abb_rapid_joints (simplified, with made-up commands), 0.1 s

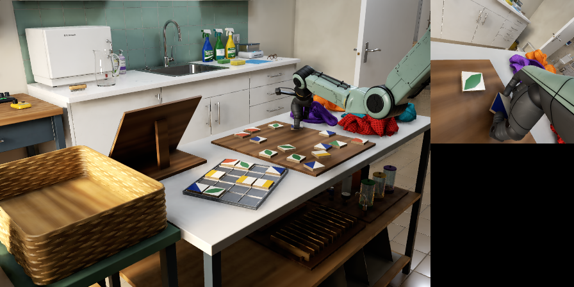R joints -1 31 71 -25 -74 45, 766 -56 17, 0 0 -100, 74 -67 0, 25, tips 23 25 129, 23 86 130, 8 53 85, -13 49 76. Torso joints 673. Base. Camera -402 1028 488, 82 -48 -32, -51 -86 -2
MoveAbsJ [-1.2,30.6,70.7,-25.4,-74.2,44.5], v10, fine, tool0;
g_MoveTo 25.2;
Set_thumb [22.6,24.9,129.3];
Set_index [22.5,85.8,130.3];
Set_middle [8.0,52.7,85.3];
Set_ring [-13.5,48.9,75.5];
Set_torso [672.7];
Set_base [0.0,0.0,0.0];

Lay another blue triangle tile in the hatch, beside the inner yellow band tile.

MoveAbsJ [-1.7,30.1,75.1,-24.7,-77.5,42.4], v200, fine, tool0;
g_MoveTo 10.5;
Set_thumb [21.9,29.5,127.6];
Set_index [23.4,79.5,128.9];
Set_middle [8.0,52.7,82.1];
Set_ring [-13.5,48.9,73.3];
Set_base [0.1,0.0,0.0];
